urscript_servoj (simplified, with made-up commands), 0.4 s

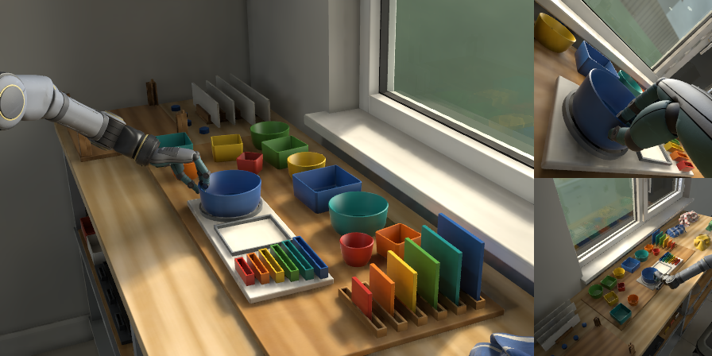R joints -47 62 3 62 -77 61 120, 572 341 74, 40 -11 -91, 82 -41 41, 0, tips 12 33 104, 15 43 105, 4 45 105. Torso joints 536. Base. Camera 345 -961 651, 25 88 -39, 96 -29 -4
servoj([-0.8173, 1.0898, 0.0545, 1.0793, -1.3361, 1.0600, 2.0912])
rq_move(255)
set_thumb([0.012, 0.033, 0.104])
set_index([0.015, 0.043, 0.105])
set_middle([0.004, 0.045, 0.105])
set_torso([0.536])
set_base([0.000, 0.000, 0.0000])

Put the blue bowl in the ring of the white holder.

servoj([-0.8208, 1.1001, 0.0510, 1.0773, -1.3391, 1.0584, 2.1008])
set_thumb([0.016, 0.050, 0.096])
set_index([0.017, 0.031, 0.101])
set_middle([0.003, 0.040, 0.102])
set_base([0.000, 0.000, -0.0001])
